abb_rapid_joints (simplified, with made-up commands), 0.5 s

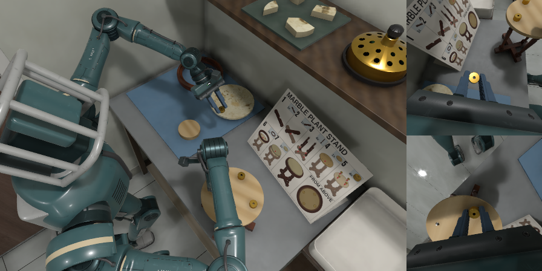R joints 96 29 -86 109 -83 95 -89, 397 -72 228, 0 -1 -100, 18 98 -1, 24. L joints 129 54 -135 104 129 -37 131, 522 193 256, 35 -55 -76, -93 -32 -20, 22. Torso joints 403. Base. Camera 257 -426 1073, 17 53 -83, 95 -31 -1
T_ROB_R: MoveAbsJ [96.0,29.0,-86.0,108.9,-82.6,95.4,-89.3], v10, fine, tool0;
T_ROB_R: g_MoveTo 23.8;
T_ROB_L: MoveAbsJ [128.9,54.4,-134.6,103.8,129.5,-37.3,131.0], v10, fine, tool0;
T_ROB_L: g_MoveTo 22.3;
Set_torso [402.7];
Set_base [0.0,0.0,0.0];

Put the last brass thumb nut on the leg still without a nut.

T_ROB_R: MoveAbsJ [99.1,29.0,-89.4,109.0,-80.8,92.9,-19.8], v30, fine, tool0;
T_ROB_R: g_MoveTo 18.6;
T_ROB_L: MoveAbsJ [139.0,55.4,-141.5,114.9,123.1,-32.6,160.8], v100, fine, tool0;
T_ROB_L: g_MoveTo 0.0;
Set_torso [401.8];
Set_base [-0.1,0.0,0.0];
